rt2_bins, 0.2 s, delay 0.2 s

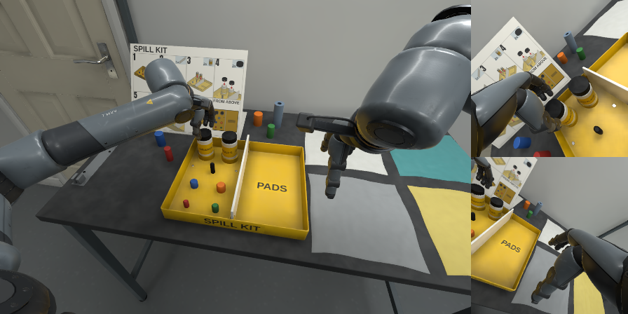R 465 -60 214, 0 0 -100, 100 0 0, 96, tips 17 -13 122, 29 106 123, 6 107 125, -18 107 121. L 626 279 116, 0 0 -100, -100 5 0, 52, tips 16 -13 123, 27 -80 124, 6 -81 124, -16 -81 121. Base. Head 17 43. Camera 129 25 519, 69 22 -69, 30 -95 0

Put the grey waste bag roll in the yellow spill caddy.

0 128 128 128 128 128 128 0 128 128 128 128 128 128 128 128 128 128 128 128 120 146 133 128 128 111 143 128 127 128 127 129 128 128 129 128 128 128 128 128 128 128 128 128
